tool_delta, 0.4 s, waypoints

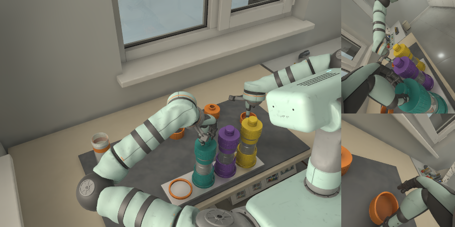R 303 822 965, 0 100 0, 38 0 93, 81, tips 12 -8 104, 18 86 105, 3 87 106. L 92 667 658, 2 100 1, -67 2 -74, 21, tips 12 -21 104, 18 -55 105, 4 -55 104. Base. Camera 886, -2 65 76, 100 3 0

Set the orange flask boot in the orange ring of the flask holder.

R501500501500501501500t500500500i500500500m500500500 L499501513499500500485t507456474i498532483m500516493 B499499500
